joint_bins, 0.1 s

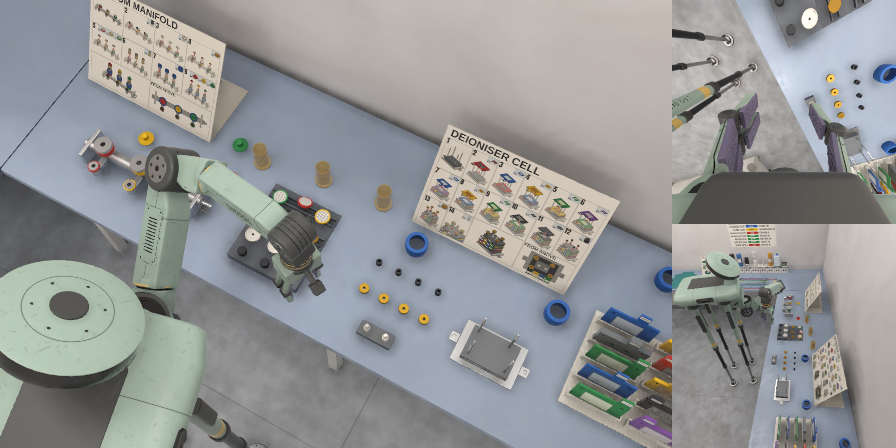R joints -8 116 55 112 51 109 12, 406 -288 287, -1 0 -100, 76 -65 -1, 65. Torso joints 603. Base. Camera -63 -516 1771, 38 12 -92, 25 -97 -2

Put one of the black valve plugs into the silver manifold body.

114 129 131 132 129 123 107 78 128 128 128 128
